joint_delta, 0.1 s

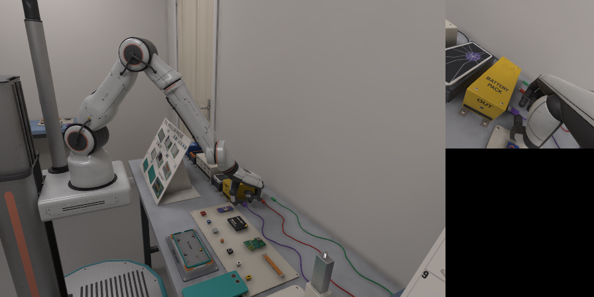R joints 30 30 116 95 19 -126, 616 -226 11, 4 -1 -100, 100 -7 4, 10, tips 24 44 155, 25 89 157, 9 62 105, -14 57 94, -31 56 85. Torso joints 490. Base. Camera 96 -1029 590, 42 84 -33, 90 -44 4

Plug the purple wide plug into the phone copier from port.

R501516499549505447501t500500499i500500500m500500500r499500500l500500500 B500500500
